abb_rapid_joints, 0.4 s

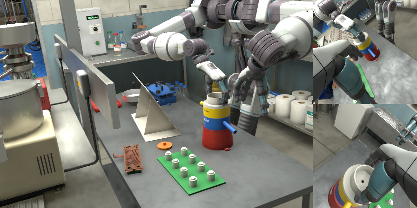R joints 87 1 -92 108 68 -56 10, 359 362 232, 0 1 -100, -13 99 1, 79, tips 21 6 154, 30 106 156, 6 105 155. L joints 117 93 -109 84 125 -97 -108, 425 682 305, 1 0 -100, 17 99 0, 119, tips 21 22 147, 30 -137 149, 5 -138 150. Torso joints 543. Base. Camera 1121 1533 716, -35 -88 -34, -91 40 -9
T_ROB_R: MoveAbsJ [86.6,1.3,-91.8,107.5,67.8,-55.6,10.3], vmax, fine, tool0;
T_ROB_R: g_MoveTo 78.8;
T_ROB_R: Set_thumb [21.4,6.4,153.8];
T_ROB_R: Set_index [30.4,106.0,155.7];
T_ROB_R: Set_middle [6.1,105.2,154.9];
T_ROB_L: MoveAbsJ [116.7,93.3,-108.9,84.4,125.0,-96.6,-108.0], vmax, fine, tool0;
T_ROB_L: g_MoveTo 119.0;
T_ROB_L: Set_thumb [21.4,21.9,147.4];
T_ROB_L: Set_index [29.6,-137.4,149.3];
T_ROB_L: Set_middle [5.5,-138.1,150.0];
Set_torso [542.7];
Set_base [0.0,0.0,0.0];

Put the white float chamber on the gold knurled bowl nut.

T_ROB_R: MoveAbsJ [86.6,1.3,-91.9,107.5,67.7,-55.5,10.3], vmax, fine, tool0;
T_ROB_R: g_MoveTo 119.0;
T_ROB_R: Set_thumb [21.5,-14.0,151.4];
T_ROB_R: Set_index [33.0,127.9,154.1];
T_ROB_R: Set_middle [8.6,130.3,154.4];
T_ROB_L: Set_thumb [21.4,22.2,147.7];
T_ROB_L: Set_index [29.7,-137.3,149.3];
